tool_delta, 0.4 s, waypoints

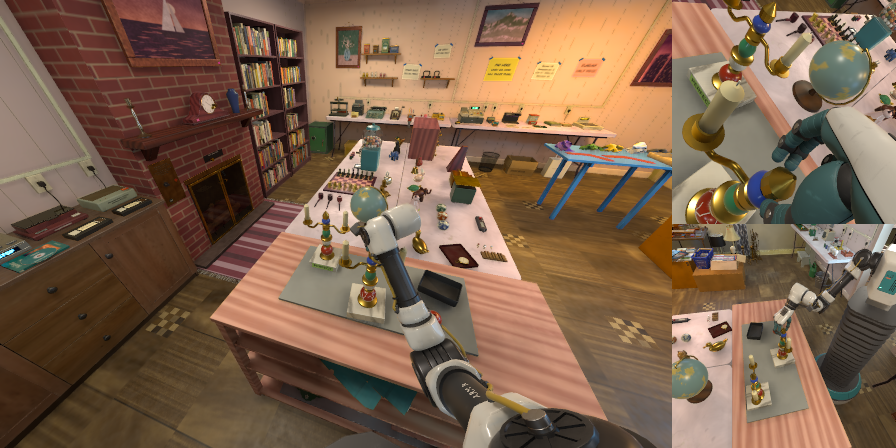R 118 493 530, -1 100 1, -16 -1 99, 35, tips 15 22 124, 24 72 125, 6 72 126, -10 40 66, -22 39 60. Base. Camera 1556, 0 58 81, 100 0 0

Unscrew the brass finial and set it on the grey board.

R500499501501499601494t500505500i500495500m500494500r500500500l501501499 B500500500
